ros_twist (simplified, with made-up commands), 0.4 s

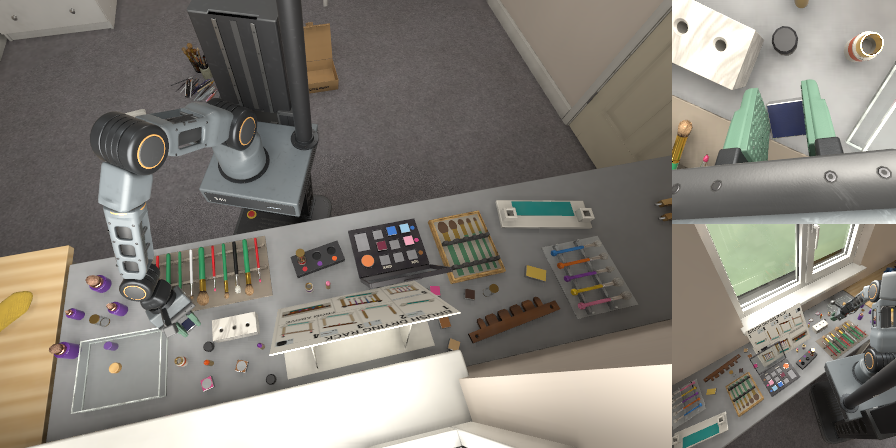R 551 -24 859, 33 41 -85, 82 -57 4, 29. Base. Camera 633 385 1804, -43 -7 -90, -17 98 1

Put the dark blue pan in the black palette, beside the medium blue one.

twist: {linear: {x: -0.101, y: 0.165, z: 0.106}, angular: {x: 0.01, y: -0.04, z: 0.16}}
gripper: {position: 0.026}
cmd_vel: {linear: {x: 0.000, y: 0.000}, angular: {z: 0.000}}
